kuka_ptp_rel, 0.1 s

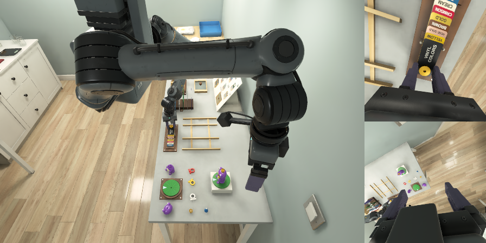R joints 142 32 -143 76 -83 45 116, 541 -374 659, 0 0 -100, 0 -100 0, 94. L joints 34 49 -126 110 -9 -53 -129, 69 232 44, 0 0 -100, -93 -36 0, 36. Torso joints 742. Base. Camera 468 -675 1109, -23 66 -72, 96 28 -5

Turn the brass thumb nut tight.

L: PTP_REL {A1 0.04, A2 0.17, A3 0.01, A4 0.22, A5 -0.03, A6 -0.02, A7 0.07}
L: GRIP(50.5)
